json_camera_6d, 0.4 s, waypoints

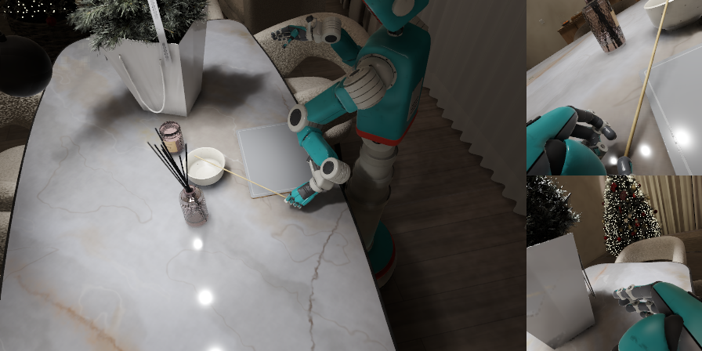R 49 -423 1253, -85 53 0, -42 -68 60, 63, tips 10 -8 81, 14 69 82, 3 70 83, -8 70 80, -19 69 68. L 87 65 1138, -21 36 91, 82 -44 36, 10, tips 11 -17 71, 11 -45 71, 4 -29 48, -7 -26 43, -14 -26 39. Camera 933, -2 -64 -77
{"right": {"position": [0.049, -0.423, 1.253], "rotation": [-0.319, -0.504, -0.803, -0.424, -0.682, 0.597], "gripper": 0.063, "thumb": [0.010, -0.008, 0.081], "index": [0.014, 0.069, 0.082], "middle": [0.003, 0.070, 0.083], "ring": [-0.008, 0.070, 0.080], "little": [-0.019, 0.069, 0.068]}, "left": {"position": [0.087, 0.065, 1.138], "rotation": [-0.530, -0.824, 0.201, 0.822, -0.442, 0.359], "gripper": 0.010, "thumb": [0.011, -0.017, 0.071], "index": [0.011, -0.045, 0.071], "middle": [0.004, -0.029, 0.048], "ring": [-0.007, -0.026, 0.043], "little": [-0.014, -0.026, 0.039]}}

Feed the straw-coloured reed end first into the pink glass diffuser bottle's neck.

{"right": {"position": [0.049, -0.423, 1.253], "rotation": [-0.318, -0.505, -0.803, -0.423, -0.682, 0.596], "gripper": 0.063, "thumb": [0.010, -0.008, 0.081], "index": [0.014, 0.069, 0.082], "middle": [0.003, 0.070, 0.083], "ring": [-0.008, 0.070, 0.080], "little": [-0.019, 0.069, 0.068]}, "left": {"position": [0.085, 0.067, 1.139], "rotation": [-0.721, -0.691, 0.048, 0.616, -0.608, 0.501], "gripper": 0.000, "thumb": [0.012, -0.029, 0.067], "index": [0.013, -0.032, 0.066], "middle": [0.004, -0.028, 0.047], "ring": [-0.007, -0.026, 0.042], "little": [-0.014, -0.026, 0.038]}}
